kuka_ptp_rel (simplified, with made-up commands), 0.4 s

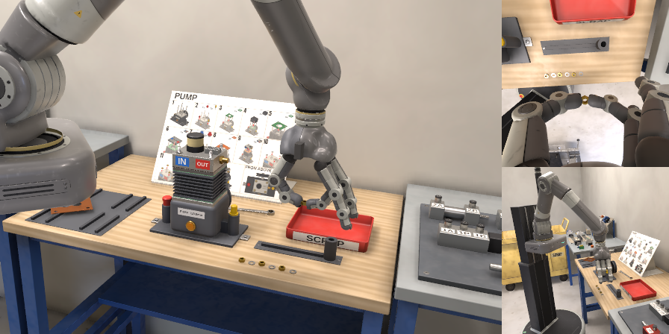R joints 33 39 33 109 -45 48 57, 579 -60 938, 1 -1 -100, 64 -77 2, 7, tips 0 -17 157, 30 95 176, 0 14 159, -30 97 176. Torso joints 822. Base. Camera 46 -879 1354, 42 85 -33, 90 -43 4

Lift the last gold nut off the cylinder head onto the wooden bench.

PTP_REL {A1 -5.79, A2 6.41, A3 -8.60, A4 -2.90, A5 3.31, A6 -6.62, A7 26.98}
GRIP(0.0)
